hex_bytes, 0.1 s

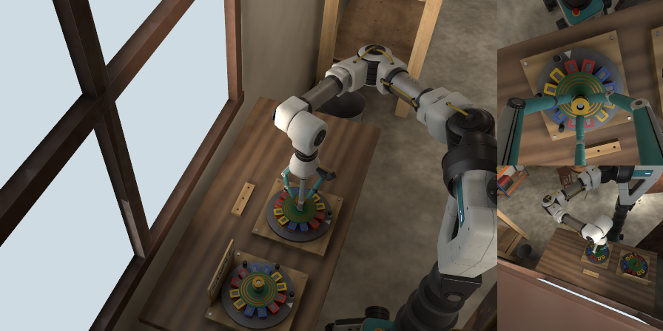R 146 1290 937, 0 100 0, -93 0 -38, 34, tips 0 -23 199, 20 12 199, -21 12 200. Base. Camera 1386, 0 77 64, 100 0 0

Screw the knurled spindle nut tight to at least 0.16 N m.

8048017FA800800800CE380080D8007F27FA8008147FA800800800800
